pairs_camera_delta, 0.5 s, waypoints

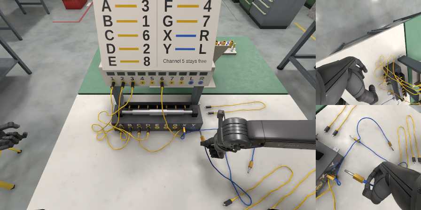R 178 162 582, -62 30 72, 76 45 47, 0, tips 14 32 90, 16 44 92, 5 38 52, -9 36 47, -18 35 43. L -441 83 488, 92 -18 35, 18 -59 -78, 23, tips 14 -15 91, 14 -64 92, 6 -37 62, -8 -34 55, -18 -33 50. Base. Head 0 53. Camera 677, 0 -61 -80

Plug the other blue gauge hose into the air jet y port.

R: position x=-15 y=+19 z=+86 rotation rx=-0.5 ry=+1.7 rz=+11.5 thumb thumb_x=+2 thumb_y=+13 thumb_z=-8 index index_x=+3 index_y=-13 index_z=-9 middle middle_x=+0 middle_y=+0 middle_z=+0 ring ring_x=+0 ring_y=-1 ring_z=+1 little little_x=+0 little_y=+0 little_z=+0 | L: position x=+0 y=+0 z=+0 grip=+1 thumb thumb_x=+0 thumb_y=+1 thumb_z=+1 index index_x=+0 index_y=+0 index_z=+0 middle middle_x=+0 middle_y=+0 middle_z=+0 ring ring_x=+0 ring_y=+0 ring_z=-1 little little_x=+0 little_y=+0 little_z=+0
